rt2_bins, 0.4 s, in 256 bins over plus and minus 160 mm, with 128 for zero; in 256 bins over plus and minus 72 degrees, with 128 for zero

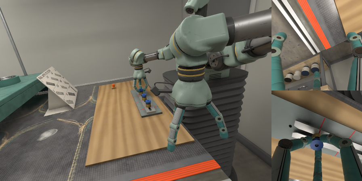R 351 -174 69, 0 0 -100, 14 99 0, 26, tips 0 -20 145, 19 6 145, -17 15 145. L 344 463 175, 0 0 -100, 0 -100 0, 142, tips 0 82 147, 71 -41 147, -71 -41 147. Base. Camera 522 763 436, -13 -92 -36, -98 18 -12

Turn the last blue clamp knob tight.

0 128 128 128 128 128 128 200 128 126 128 130 129 129 126 129 128 128 128 128 128 128 128 0 128 128 128 128 128 128 128 128 128 128 128 128
